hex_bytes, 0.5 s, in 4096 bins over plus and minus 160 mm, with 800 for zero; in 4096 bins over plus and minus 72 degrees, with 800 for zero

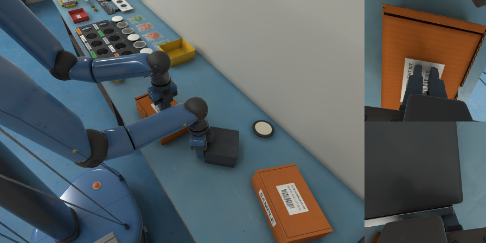R 74 754 480, 15 99 -3, -20 -1 -98, 30. L -66 683 621, 3 100 2, -84 3 -54, 12. Base. Camera 1578, 0 77 64, 100 0 0

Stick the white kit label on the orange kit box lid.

A2A91E85B84B7FC641AD781C805884800800800DF37FF7FD7FF
